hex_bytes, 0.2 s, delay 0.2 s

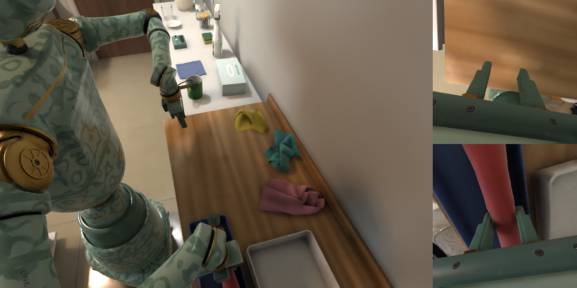R 17 710 166, 21 98 3, 95 -21 24, 33. L -135 664 680, 18 98 5, 19 1 -98, 41. Base. Camera 767, -1 77 64, 100 1 0

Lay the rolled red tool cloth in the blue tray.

7FE7928248798047FEB838008008008008008009FF800800800
